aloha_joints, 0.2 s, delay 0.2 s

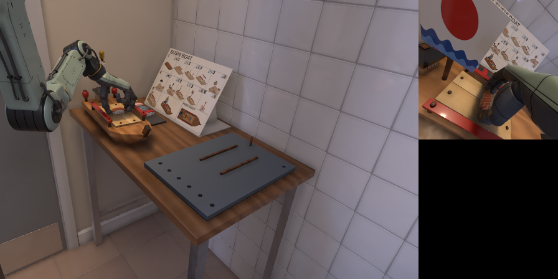R joints -72 8 100 -33 -85 54, 333 465 920, 4 1 -100, 97 26 4, 57, tips 20 19 148, 31 94 150, 8 94 149, -13 49 73. Torso joints 760. Base. Camera 230 -644 1372, 38 80 -46, 92 -37 10
[-1.264, 0.141, 1.738, -0.568, -1.477, 0.941, 0.49, 0.020, 0.019, 0.148, 0.031, 0.094, 0.150, 0.008, 0.094, 0.149, -0.013, 0.049, 0.073, 0.760, 0.000, 0.000, 0.000]

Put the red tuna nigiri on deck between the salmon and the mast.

[-1.267, 0.139, 1.743, -0.568, -1.481, 0.941, 0.50, 0.020, 0.018, 0.148, 0.031, 0.094, 0.150, 0.008, 0.094, 0.149, -0.013, 0.048, 0.080, 0.760, 0.000, 0.000, 0.000]
